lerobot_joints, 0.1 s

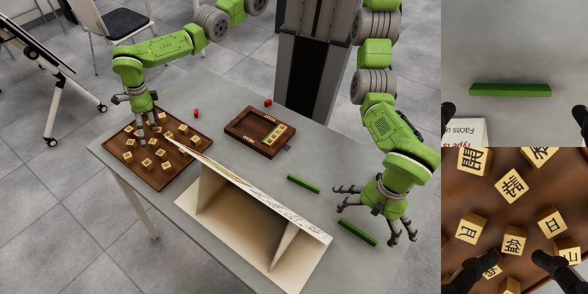R joints 17 0 69 30 138 122 -101, 539 -338 65, 0 0 -100, -75 -67 0, 126, tips 18 -104 128, 18 104 128, -18 24 147, -18 -24 147. L joints 23 14 31 65 126 141 1, 529 390 61, 0 0 -100, 19 98 0, 126, tips 18 99 131, 18 -103 128, -18 -67 146, -18 68 147. Torso joints 758. Base. Camera 986 284 782, -51 -38 -77, -53 85 -6
{"right_j1.pos": 17.3, "right_j2.pos": -0.1, "right_j3.pos": 69.0, "right_j4.pos": 29.6, "right_j5.pos": 138.3, "right_j6.pos": 121.7, "right_j7.pos": -100.9, "right_grip.pos": 100, "right_thumb_x.pos": 18.4, "right_thumb_y.pos": -103.7, "right_thumb_z.pos": 127.9, "right_index_x.pos": 18.4, "right_index_y.pos": 104.0, "right_index_z.pos": 127.7, "right_middle_x.pos": -18.4, "right_middle_y.pos": 24.5, "right_middle_z.pos": 146.8, "right_ring_x.pos": -18.4, "right_ring_y.pos": -23.8, "right_ring_z.pos": 147.1, "left_j1.pos": 23.3, "left_j2.pos": 14.3, "left_j3.pos": 30.5, "left_j4.pos": 64.5, "left_j5.pos": 125.6, "left_j6.pos": 140.8, "left_j7.pos": 1.2, "left_grip.pos": 100, "left_thumb_x.pos": 18.4, "left_thumb_y.pos": 98.7, "left_thumb_z.pos": 130.9, "left_index_x.pos": 18.4, "left_index_y.pos": -103.5, "left_index_z.pos": 128.2, "left_middle_x.pos": -18.4, "left_middle_y.pos": -67.4, "left_middle_z.pos": 146.5, "left_ring_x.pos": -18.4, "left_ring_y.pos": 67.5, "left_ring_z.pos": 146.7, "t1.pos": 757.5, "forward.pos": 0.0, "left.pos": 0.0, "turn_left.pos": 0.0}

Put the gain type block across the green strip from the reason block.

{"right_j1.pos": 17.2, "right_j2.pos": 0.1, "right_j3.pos": 67.6, "right_j4.pos": 30.1, "right_j5.pos": 138.9, "right_j6.pos": 120.6, "right_j7.pos": -99.2, "right_grip.pos": 100, "right_thumb_x.pos": 18.4, "right_thumb_y.pos": -103.7, "right_thumb_z.pos": 127.9, "right_index_x.pos": 18.4, "right_index_y.pos": 103.8, "right_index_z.pos": 127.9, "right_middle_x.pos": -18.4, "right_middle_y.pos": 23.9, "right_middle_z.pos": 146.7, "right_ring_x.pos": -18.4, "right_ring_y.pos": -23.6, "right_ring_z.pos": 147.0, "left_j1.pos": 23.3, "left_j2.pos": 14.3, "left_j3.pos": 30.5, "left_j4.pos": 64.6, "left_j5.pos": 125.5, "left_j6.pos": 140.8, "left_j7.pos": 1.2, "left_grip.pos": 100, "left_thumb_x.pos": 18.4, "left_thumb_y.pos": 98.9, "left_thumb_z.pos": 131.2, "left_index_x.pos": 18.4, "left_index_y.pos": -103.2, "left_index_z.pos": 128.3, "left_middle_x.pos": -18.4, "left_middle_y.pos": -67.4, "left_middle_z.pos": 146.5, "left_ring_x.pos": -18.4, "left_ring_y.pos": 68.0, "left_ring_z.pos": 146.3, "t1.pos": 757.5, "forward.pos": 0.1, "left.pos": 0.0, "turn_left.pos": 0.0}
